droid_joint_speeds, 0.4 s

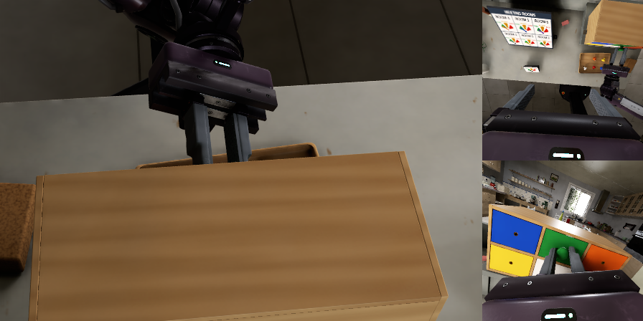R joints 45 13 -107 72 78 -42 -163, 600 -20 211, 100 0 0, 0 -90 43, 25. L joints 144 35 -131 93 -84 41 134, 500 247 483, 0 0 -100, 0 -100 0, 110. Torso joints 861. Camera 1000 -68 754, -60 10 -79, 11 99 4

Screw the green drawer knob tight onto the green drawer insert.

[-0.08, 0.01, 0.12, 0.01, -0.03, 0.11, 0.44, 0.81, 0.00, 0.00, 0.00, 0.00, 0.00, 0.00, 0.00, 0.00, 0.000]
